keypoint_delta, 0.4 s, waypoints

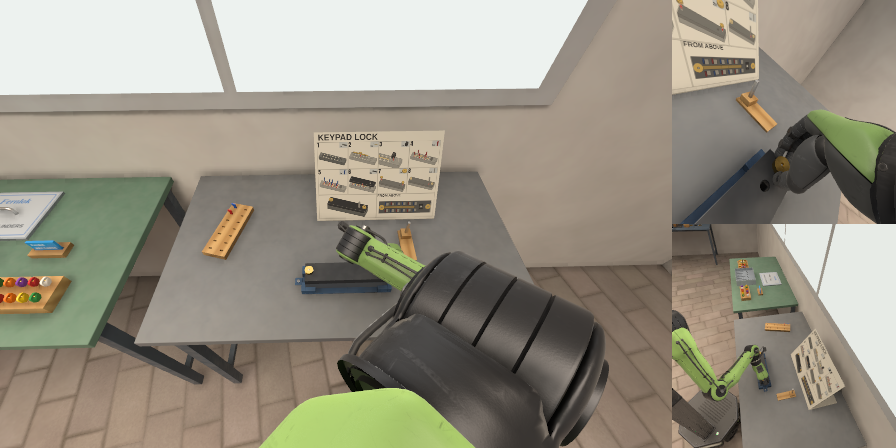R 137 712 406, 1 100 2, 95 -1 32, 18, tips 13 29 125, 25 62 125, 6 62 125, -10 43 56. Base. Head -46 52. Camera 788, 0 78 62, 100 0 0

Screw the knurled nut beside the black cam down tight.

R500500499491501504514500501t501494500i500506500m500507500r500499502 B500500500
